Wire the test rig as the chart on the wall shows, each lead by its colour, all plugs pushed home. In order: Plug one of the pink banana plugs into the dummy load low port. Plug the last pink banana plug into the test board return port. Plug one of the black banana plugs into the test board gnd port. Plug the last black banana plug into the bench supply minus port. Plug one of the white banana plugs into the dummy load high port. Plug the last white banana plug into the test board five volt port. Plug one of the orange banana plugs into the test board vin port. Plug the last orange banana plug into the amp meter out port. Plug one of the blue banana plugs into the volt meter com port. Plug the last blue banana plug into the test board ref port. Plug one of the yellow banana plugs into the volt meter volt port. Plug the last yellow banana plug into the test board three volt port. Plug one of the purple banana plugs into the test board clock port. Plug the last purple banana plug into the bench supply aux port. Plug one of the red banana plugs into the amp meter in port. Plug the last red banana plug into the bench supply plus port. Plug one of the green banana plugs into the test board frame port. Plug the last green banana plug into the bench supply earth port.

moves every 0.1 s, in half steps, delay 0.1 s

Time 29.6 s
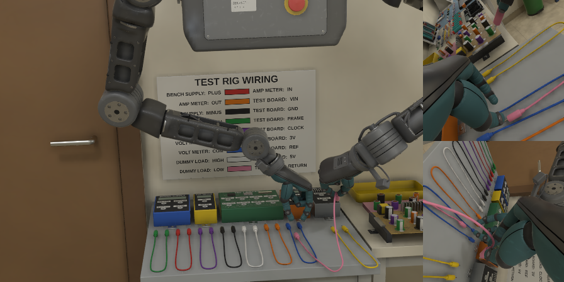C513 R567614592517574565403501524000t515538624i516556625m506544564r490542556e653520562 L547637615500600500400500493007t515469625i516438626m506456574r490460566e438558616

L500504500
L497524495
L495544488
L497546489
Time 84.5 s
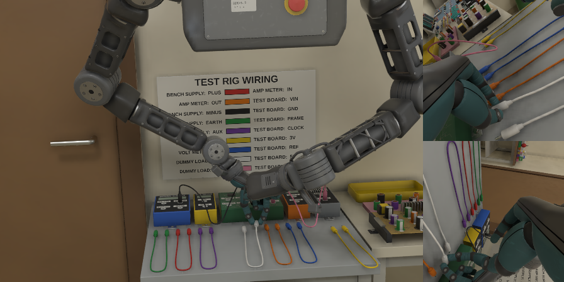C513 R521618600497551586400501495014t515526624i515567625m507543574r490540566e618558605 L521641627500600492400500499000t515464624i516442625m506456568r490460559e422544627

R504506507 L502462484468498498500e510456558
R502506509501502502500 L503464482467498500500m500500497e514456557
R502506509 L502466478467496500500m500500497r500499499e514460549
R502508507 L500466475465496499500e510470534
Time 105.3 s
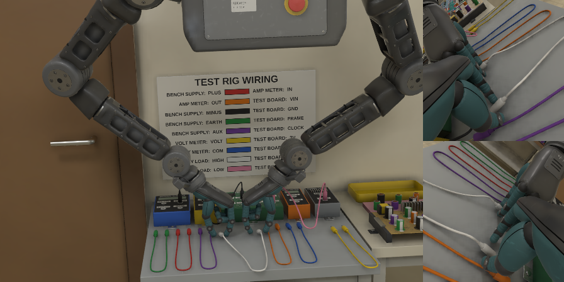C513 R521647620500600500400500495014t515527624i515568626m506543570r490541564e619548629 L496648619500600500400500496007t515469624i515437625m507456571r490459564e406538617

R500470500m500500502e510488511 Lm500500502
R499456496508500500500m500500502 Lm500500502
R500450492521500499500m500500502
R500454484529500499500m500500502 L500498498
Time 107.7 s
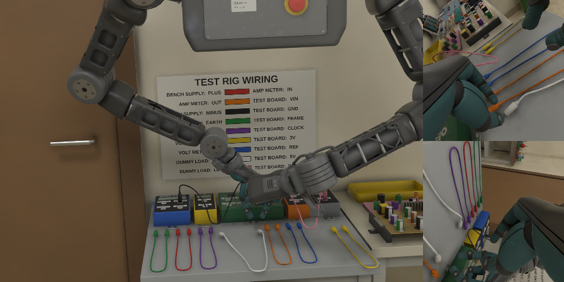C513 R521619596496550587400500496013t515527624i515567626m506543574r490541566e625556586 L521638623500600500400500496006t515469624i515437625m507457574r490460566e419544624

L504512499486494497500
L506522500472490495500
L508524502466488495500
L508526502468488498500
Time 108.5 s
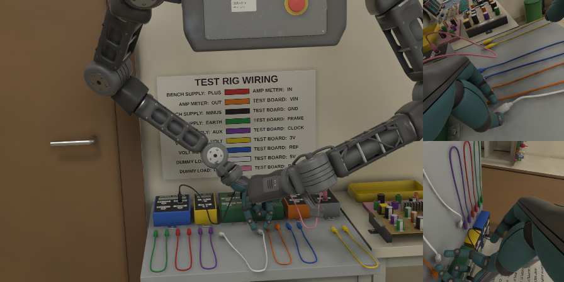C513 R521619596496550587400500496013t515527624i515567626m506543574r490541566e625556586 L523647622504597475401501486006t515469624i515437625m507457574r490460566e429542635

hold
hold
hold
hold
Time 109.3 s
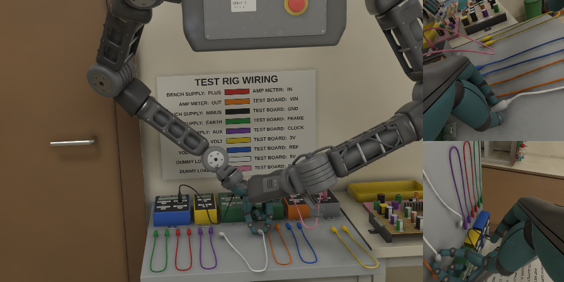C513 R521619596496550587400500496013t515527624i515567626m506543574r490541566e625556586 L523648622504597475401500486003t515467624i516441626m507457574r490460566e429542635

Lt500495500i501505500
L500504500t500497499i501503499
Lt500493497i501506497m500500499r500500499
Lt500489496i501509496m500500497r500500497
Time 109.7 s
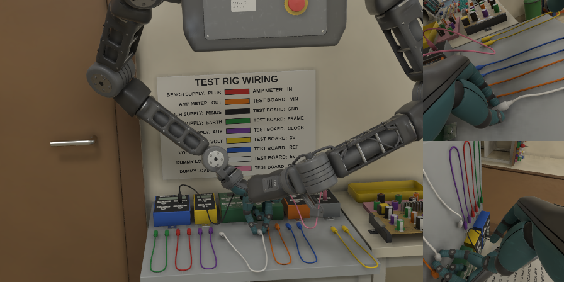C513 R521619596496550587400500496013t515527624i515567626m506543574r490541566e625556586 L523648622504597475401500486002t516467625i516443625m507457574r490460566e430542635

L500502500
R501500502 L500492500m500500497r500500497
R502502507 L500476498498500500500m500500497r500500497
R503506511 L503456495490502498500t501493498i501505498m500500497
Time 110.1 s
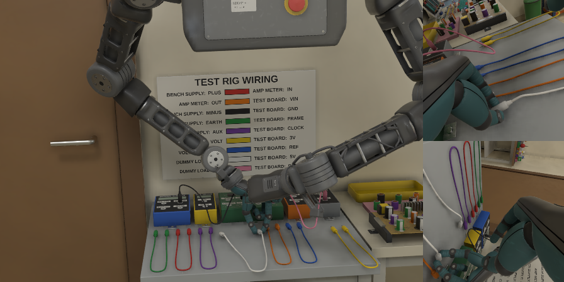C513 R522619597496550586400500496013t515527624i515567626m506543574r490541566e625556587 L522647622504597475401500486001t515466624i516444625m507456570r490459562e428541635

R504506516 L504442491480508497500t501495499i501503499m500500497r500500497e536424586
R506506516 L506448491480508497500m500500497r500499498e566408604
R505504514 L501464496486504498500t501494499i501505499e576416588
R503502505 L498478493490502499500t500495499i500504499e567436559
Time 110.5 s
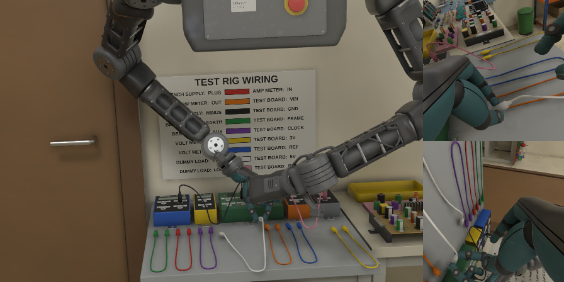C513 R523620600496550587400500496013t515527624i515567626m506543574r490541566e626556588 L523637620505593464401501490001t515466624i517443625m507456566r490459559e438526652

R501502504 L498480493490504499500t500496499e554450539
R502502507 L500478494490504499500m500500501r500500501e535468524
R500502506 L501476490487506501500t501496499e517476515
R500504506 L501476490487504501500e506482510
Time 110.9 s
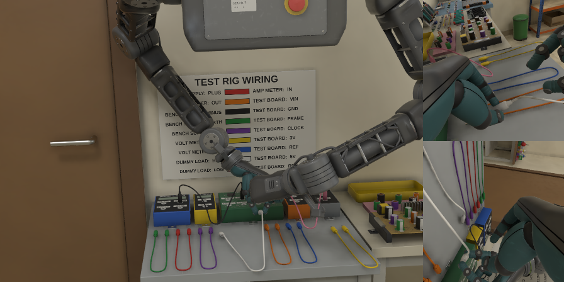C513 R523621601496550587400500496013t515527624i515567626m506543574r490541566e626556589 L523632619504591458400501492001t515466625i516443625m507456566r490459559e445518658

R502504507 L501474488485504500500e504484507
R503502505 L500480492488504499500e503488505
R501500502
L500498498
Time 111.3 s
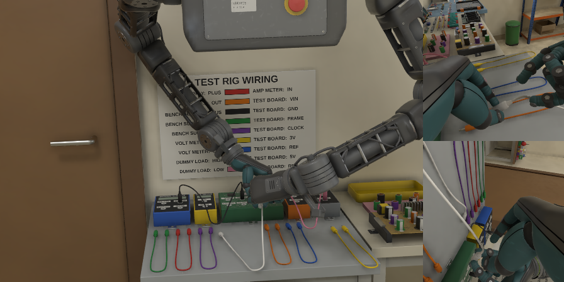C513 R523621602496550587400500496013t515527624i515567626m506543574r490541566e626556589 L523628617503587450400501495001t516466625i516443625m507456567r490459560e446516659

hold
hold
hold
hold
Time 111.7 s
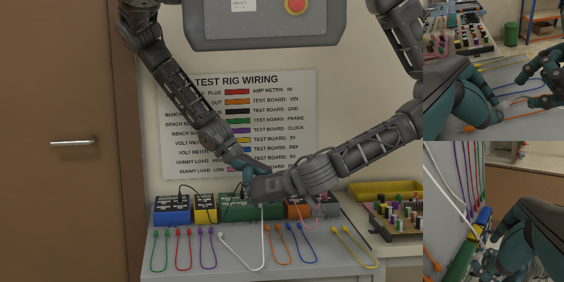C513 R523621602496550587400500496013t515527624i515567626m506543574r490541566e626556589 L523627616503587450400501495001t516466625i516443625m507456567r490459560e446516659

hold
hold
hold
hold
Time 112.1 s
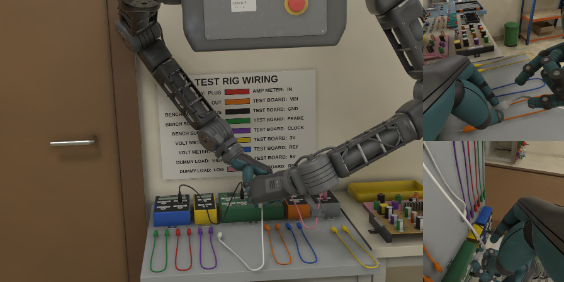C513 R523621602496550587400500496013t515527624i515567626m506543574r490541566e626556589 L523627616503587450400501495001t516466625i516443625m507456567r490459560e446516659

hold
hold
R497516526t500503500i500495500
R494530546t500504500i500494500
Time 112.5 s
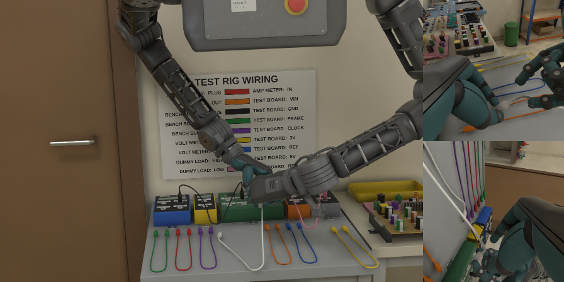C513 R523622603496550586400500496012t515527624i515566626m506543574r490541566e626556590 L523627616503587450400501495001t516466625i516443625m507456567r490459560e446516659

R494524540t500504500i500493499
R497508514t500504500i501493499
R500502500t500504500i501494500
Rt500504500
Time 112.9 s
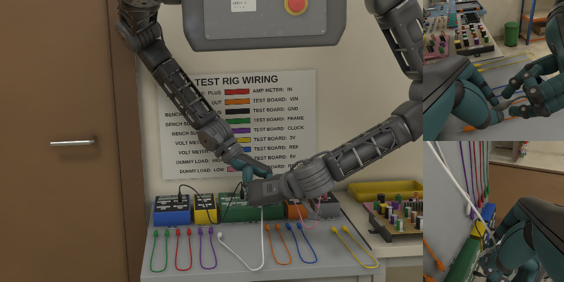C513 R522625608496550586400500496004t515532624i516558625m506543574r490541566e625556592 L523627616503587450400501495001t516466625i516443625m507456567r490459560e446516659

Rt499504500i500496500 L500500502
Rt500504500i501495500
Rt500504500i500499500
Rt500502499i500496498
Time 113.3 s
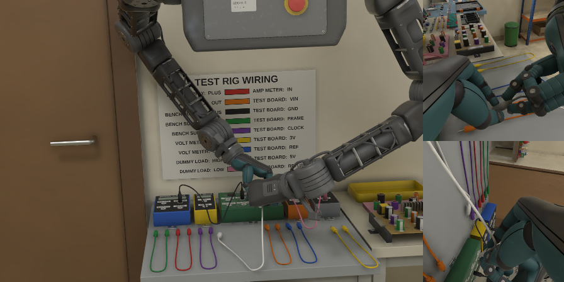C513 R522625608496550586400500496000t515536625i516555626m506543574r490541566e625556592 L523627617503587450400501495001t516466625i516443625m507456567r490459560e446516659

Rt501506498i501492497m500500498r500500498
Rm500500497r500500497
Rt501508497i502492497m500500497r500500497
Rm500500497r500500497
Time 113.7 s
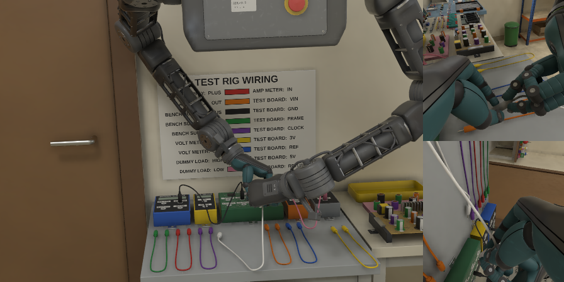C513 R522625608496550586400500496000t515536624i516554626m506543572r490541563e625556592 L523627617503587450400501495001t516466625i516443625m507456567r490459560e446516659

Ri501492497m500500497r500500497 Lt500497499i500503499m500500501
Rm500500497r500500497 Lt500499500i500501500
Lt500501500i500499500m500500499
Rm500500497r500501497 Lt500503500i500497500m500500499
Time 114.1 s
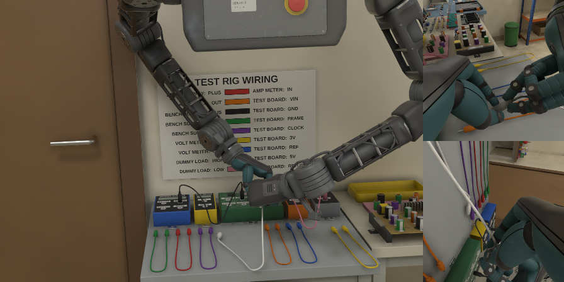C513 R522625608496550586400500496000t515537624i516554625m506543568r490541560e625556592 L523627617503587450400501495002t516466625i516442626m507456567r490459560e446516659

Lt500504500i500497500
Lt500503500
Rm500501498r500501499 Lt500501500
Li499499500m500500502r500501503
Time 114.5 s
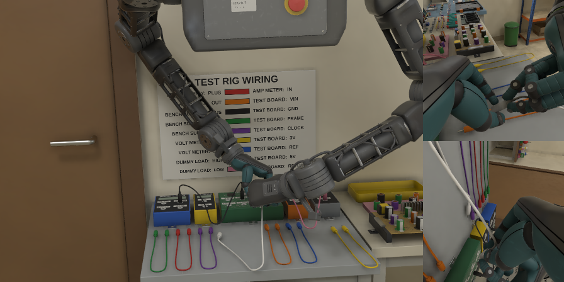C513 R522625608496550587400500496000t515537624i516553625m506543566r490542557e625556592 L523627617503587450400501495007t515470625i516439626m507456567r490459560e446516659

Lt500499500m500502504r500501504
Lr500501505
R501498496498502500500 L500498500m499501503
R501488482492506500500 L500494502502500500500m499500502r500500502
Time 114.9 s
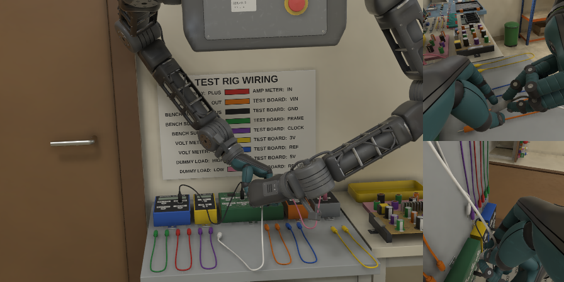C513 R522625608496550586400500496000t515537624i516553625m506544564r490543557e625556592 L523627617503587450400501495006t515469625i515438626m507458570r490460564e446516659

R502478468483508502500 L496490501504500501500
R503476466481508501500 L479472501512500501500m500499502
R506478475485508500500 L456456501522500502500
R509478480487508501500 L427462502531500502500
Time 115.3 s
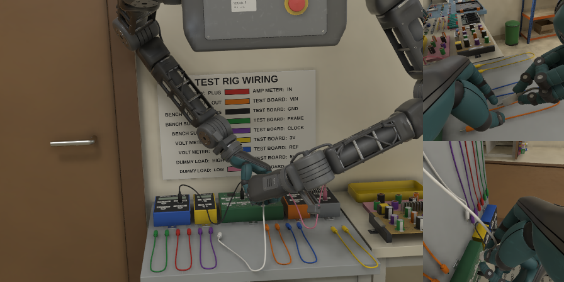C513 R523622602501559581400500501000t515537624i516553625m506544564r490543557e627555588 L520623617502590456400500495006t515469625i515438626m506458572r490460566e438511659

R517478482485508500500 L411484502535500501500m500499501
R524478486484508500500 L412516504537500501500m500499501
R529478493484508500500e528482505 L424546507536502503500
R529480499485508500500 L450566508532502502500
